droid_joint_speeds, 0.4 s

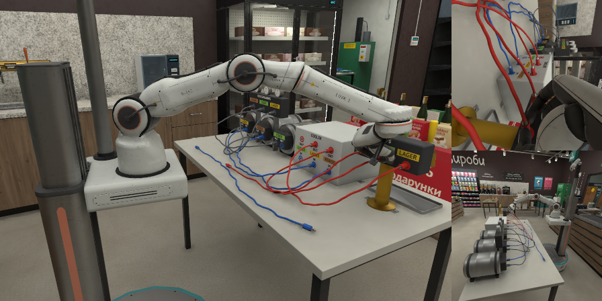R joints 27 63 50 -93 -86 37, 858 -161 991, 73 15 -67, -19 98 1, 2, tips 26 50 154, 26 82 157, 9 64 89, -14 61 79, -32 60 72. Torso joints 591. Base. Camera 45 -959 1362, 28 91 -32, 95 -30 -1

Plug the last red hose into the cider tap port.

[-0.01, 0.07, -0.13, 0.00, -0.02, 0.07, 1.00, -0.003, -0.018, 0.012, -0.004, 0.015, 0.013, 0.000, 0.000, 0.000, 0.000, 0.000, 0.000, 0.000, 0.000, 0.000, 0.000, -0.001, 0.000, -0.001]
